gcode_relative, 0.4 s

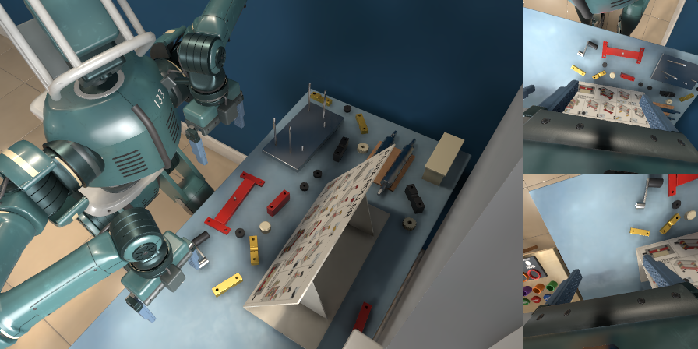R 363 -203 246, 0 0 -100, 0 100 0, 110. L 274 71 345, 0 0 -100, 0 100 0, 110. Base. Camera 698 -301 950, -40 45 -80, 81 59 -7

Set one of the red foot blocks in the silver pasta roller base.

T2 G91 G1 X19.6 Y11.4 Z-21.2 A0.4 B5.7 C-2.4 S110.0
